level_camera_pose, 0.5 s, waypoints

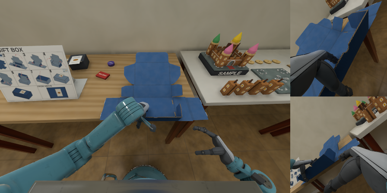R 238 477 126, -97 8 24, 24 0 97, 95, tips 15 -8 124, 21 101 125, 4 102 125. L -16 477 236, -9 99 -8, -34 -10 -94, 96, tips 16 6 123, 21 -104 125, 4 -107 125. Base. Head 0 52. Camera 1300, 0 78 62, 100 0 0
R560619282403508524524500597095t500500500i500500500m500500500 L496619309491599492466490406096t500500500i500500500m500500500 B500500500 E500500

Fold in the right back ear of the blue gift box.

L495624309489598486467483407090t500500501m500498500
